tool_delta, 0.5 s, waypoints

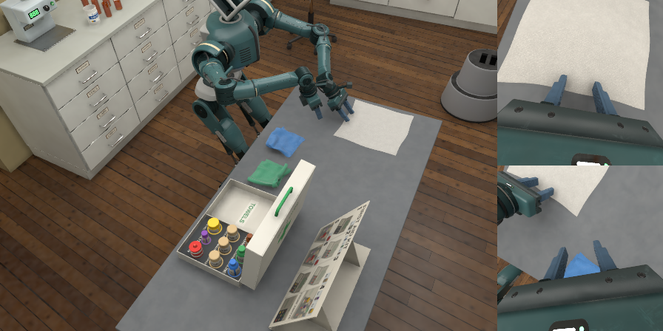R 199 1171 1345, 30 95 9, 25 1 -97, 49. L 369 1326 1486, 55 77 -32, -49 0 -87, 49. Base. Camera 1343, -6 74 67, 100 8 0

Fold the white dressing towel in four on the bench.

R500500500500500499500 L458502469500492500500 B500500500
